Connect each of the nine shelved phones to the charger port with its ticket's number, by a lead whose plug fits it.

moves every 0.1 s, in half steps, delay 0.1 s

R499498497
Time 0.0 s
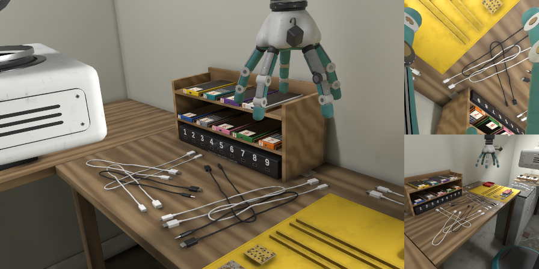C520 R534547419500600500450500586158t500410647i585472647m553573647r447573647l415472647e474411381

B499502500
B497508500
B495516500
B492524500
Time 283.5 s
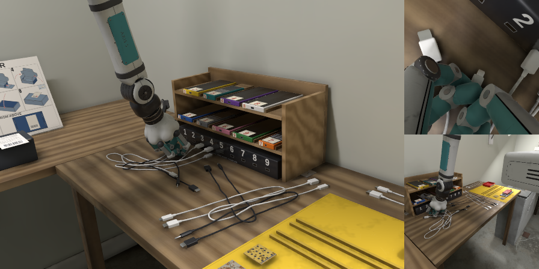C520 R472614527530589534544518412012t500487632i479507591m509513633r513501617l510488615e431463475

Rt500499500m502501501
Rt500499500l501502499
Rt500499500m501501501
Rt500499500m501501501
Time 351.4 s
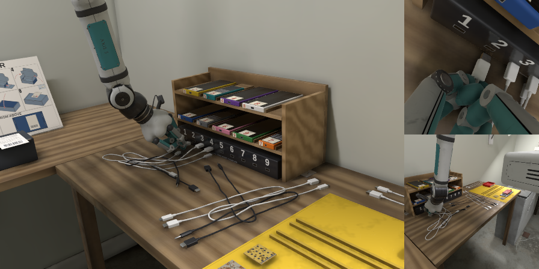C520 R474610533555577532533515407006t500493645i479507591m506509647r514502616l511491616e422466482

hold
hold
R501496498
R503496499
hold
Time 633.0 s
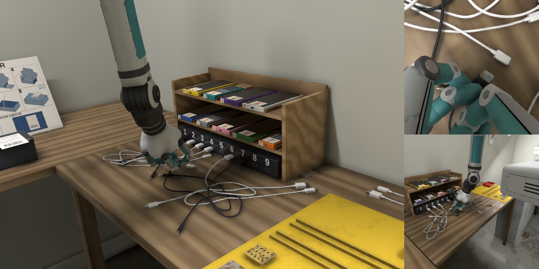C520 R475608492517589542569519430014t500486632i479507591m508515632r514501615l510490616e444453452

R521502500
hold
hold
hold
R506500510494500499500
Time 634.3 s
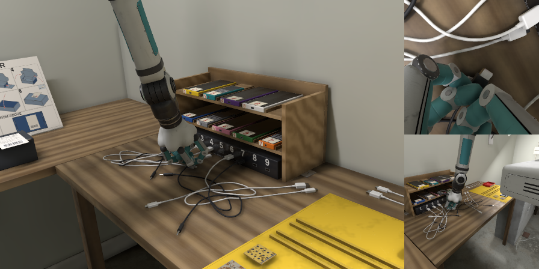C520 R482612501520594529569507428014t500486632i479507591m508514632r514501615l510491616e442458459

hold
hold
Rt500503498m499497498r500498499l501502499
hold
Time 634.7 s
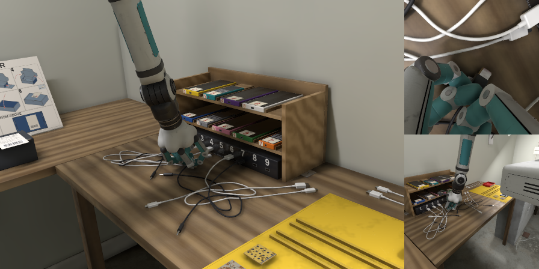C520 R482612501520593529569507428014t500486632i479507591m508514632r514501615l510490616e442459459

hold
Rl501502499
hold
Rm499498499r500498499
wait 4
Rm499499499
Rt500499500m500501500
Rm501500500
Rt500499500m502501501
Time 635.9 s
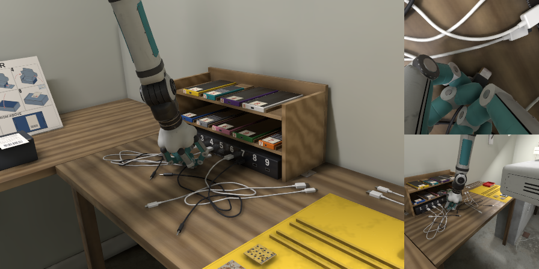C520 R482613501520593529569507428016t500485633i479507592m509515633r515502616l510490617e442459459

Rt500499500
Rt500499500
Rt500499500m501501501l501502499
Rt500499500m501501501
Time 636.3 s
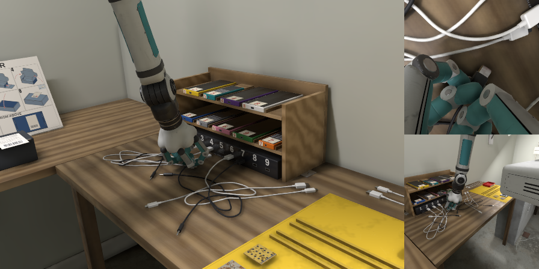C520 R482613501520593529569507428017t500483633i479507592m511515634r515502616l510490617e442459459

Rt500499500
Rm501501501
Rt500499500m501501501
Rt500499500m501501501
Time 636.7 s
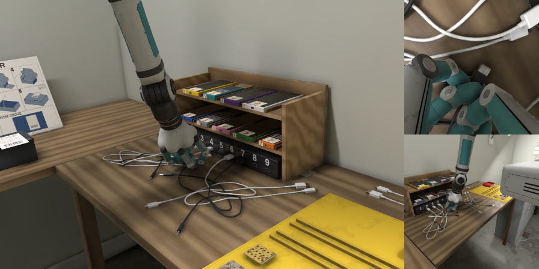C520 R482613501520593529569507428020t500482633i479507592m512517635r515502617l510490617e442459459

Rm501501501
Rt500499500m501501501
R499496497t500480505m506508507r497485484l506515484
R497488496
R495480493503500499500m505507506r497485483l506514483
R491476488506504497500m505506505
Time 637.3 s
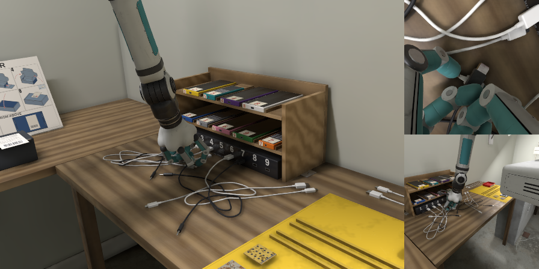C520 R482610501521593530569508428038t500463638i479507591m517524642r514501615l510491616e441457458

R485476482512508495500m504505504
R479482472517512491500m503504503
R479488468518514487500
R483492472516512488500m501501501
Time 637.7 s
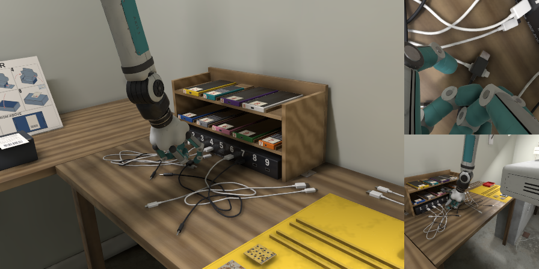C520 R479607497528589537564511424043t500462638i479507591m521529646r514501615l510491616e440453456

R489494483509510491500
R493496492t500500501
hold
Rt500499501
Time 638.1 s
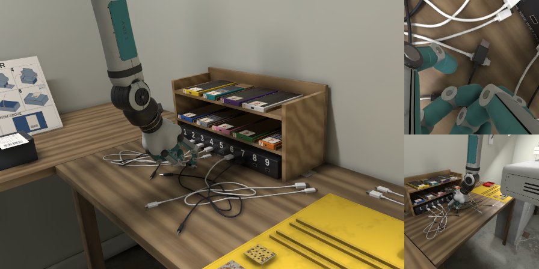C520 R477606494534585540561512421044t500462639i479507591m522530646r514501615l510491616e440453456

Rt500499501
Rt500497501m494492501
Rt500520499
Rt500523499m493491500
Rt500519499m494492499
Rt500506501
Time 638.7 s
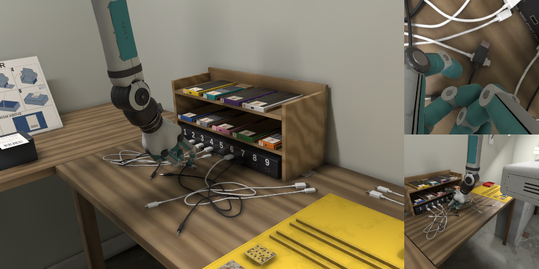C520 R477606494534585540561512421029t500476640i479507591m517523647r514501615l510491616e440452456

Rt500500503
hold
Rt500498502m499499500
Rt500498502
Rt500497502
Rt500498502
Rt500498502
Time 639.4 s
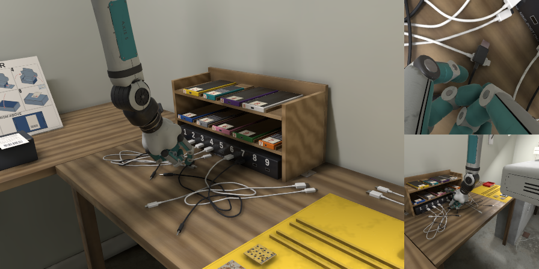C520 R477606494534585540561512421022t500477645i479507591m512517647r514501615l510491616e440453456

hold
R501500498t500502499r499495496l502504496
R504504505501500498500t500501499
R508508511t500501499
R511512517499498497500t500501499r499496496l502504496
R512514516500498496500
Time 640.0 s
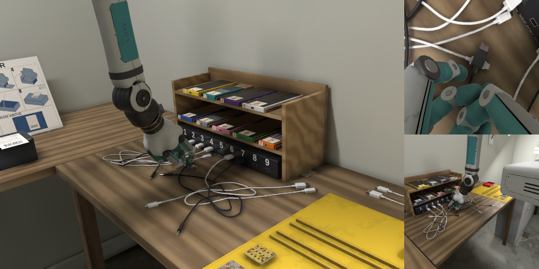C520 R478607496535585540561512422022t500479644i479507591m512517647r514501615l510491616e440454457

R507514508t500501499
R503512504t500501499
R502508501
R500504500
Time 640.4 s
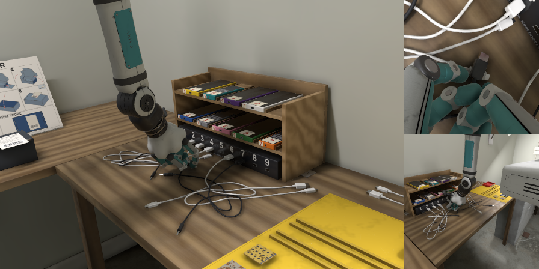C520 R480610499536584540562511422021t500480643i479507591m512517647r514502616l510491617e441458459

hold
hold
R499498497t500502502m499498500
hold
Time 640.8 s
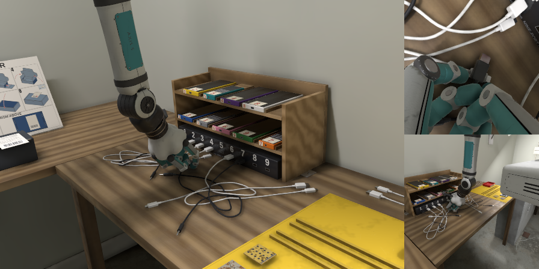C520 R480611499536584540562511422020t500481643i479507591m512516647r514502616l510491617e441459459

hold
Rt500502501m498498500
Rt500502501
Rt500502501
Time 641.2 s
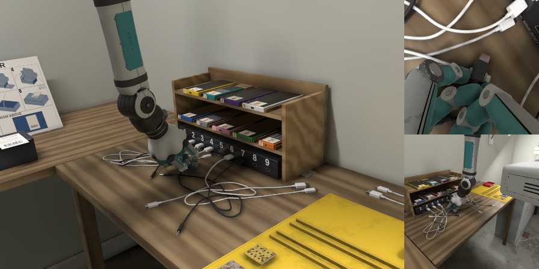C520 R480611499536584540562511422017t500483645i479507591m511514647r514502616l510491617e441459459

Rt500502501m498498500
Rt500502501
Rt500503500
Rt500504500m499498500
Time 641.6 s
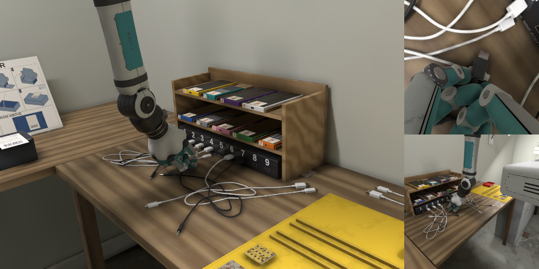C520 R480611499536584540562511422014t500485647i479507591m510514648r514502616l510491617e441459459

Rt500505499
Rt500506498
Rt500508496
Rt500508496
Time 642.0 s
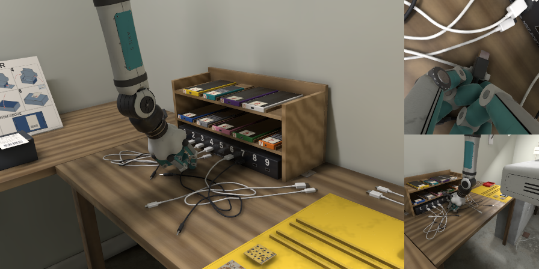C520 R480611499536584540562511422013t500489647i479507591m511515649r514502616l510491617e441459459

R501496498t500508496
R499488497
R499484497
R499488497
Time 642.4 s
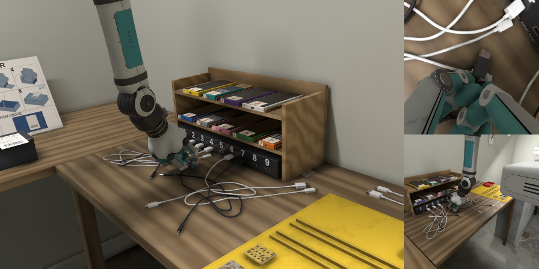C520 R480609499536584540562511422013t500492645i479507591m512517650r514502615l510491617e441457459

hold
hold
hold
R506498501501508498500
R512498507501514498500
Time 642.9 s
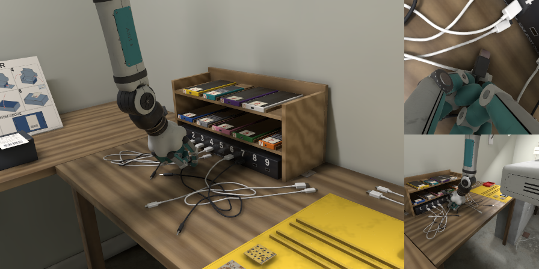C520 R480609499536584540562511422013t500492645i479507591m512517650r514502615l510491617e441457459

R520498513502520497500
R527498517503528495500
R531500518503530495500
R531500518503530495500
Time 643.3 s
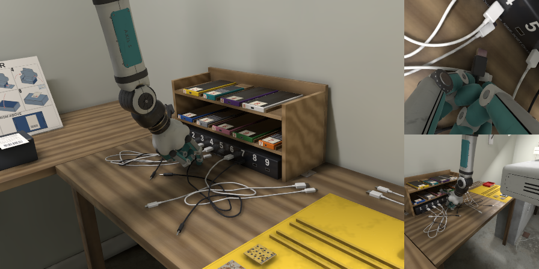C520 R486609502545582534546511412013t500492645i479507591m512517650r514502615l510491617e438459463

R530498517503530495500
R527498517501530494500
R522498514501524494500
R515498511502516497500l502504496
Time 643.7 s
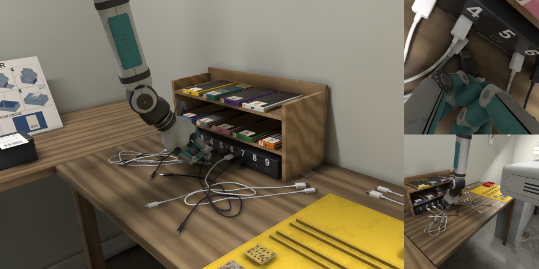C520 R492609506555580524527511404008t500494644i479507591m509513648r514502615l510491616e436463468

R510498503501510498500
hold
Rt500505497
Rt500506497
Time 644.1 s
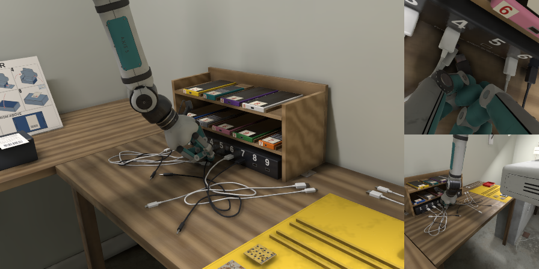C520 R494609507557579521521511403008t500494644i479507591m509512648r514502615l510492616e436463468

Rt500504497
R499504497t500503498l502504496
R499508497t500502499
R499506497t500503498
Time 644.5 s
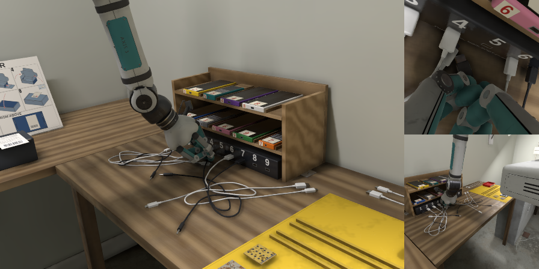C520 R494610507557579521521511403007t500495643i479507591m509512648r514502615l510492616e436464468

Rt500505497
Rt500506497
Rt500507496r499496496
hold
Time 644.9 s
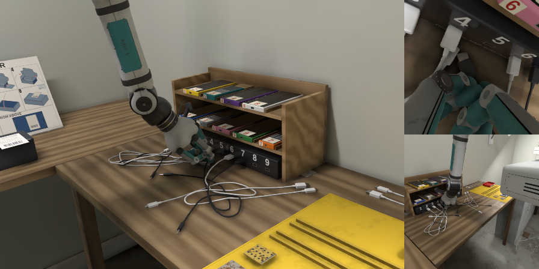C520 R494611507557579521521511403006t500496643i479507591m509512648r514503615l510492616e436465469

Rl502504496
Rt500501499
Rt500494504m501502500l502504496
Rt500496501
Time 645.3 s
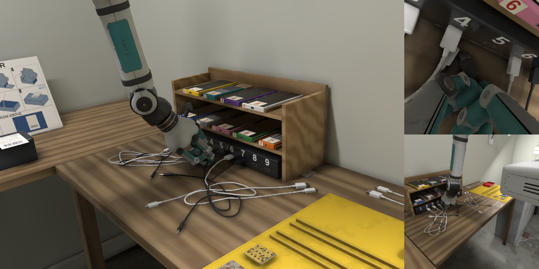C520 R494611507557579521521511403005t500498641i479507591m509512647r514503615l509493617e436465469

Rt500496501
Rt500496501m501502500
Rt500496501m501502500
Rt500496501m501502500
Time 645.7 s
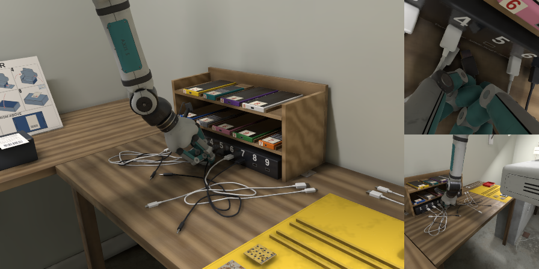C520 R494611507557579521521511403010t500493643i479507591m510514647r514503615l509493617e436465469

Rt500496501m502502500
Rt500496501
Rt500496501m502502500
Rt500496501
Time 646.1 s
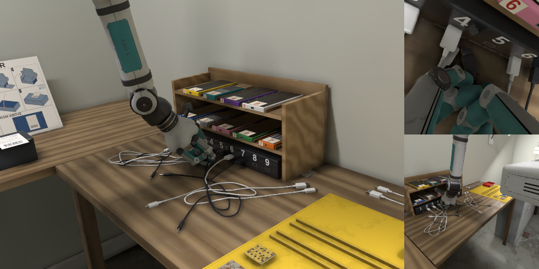C520 R494611507557579521521511403015t500488644i479507591m512516647r514503615l509493617e436465469

Rt500496501m501502500
Rt500496501m501502500
Rt500496501m501502500
R497494496t500496501m501502500
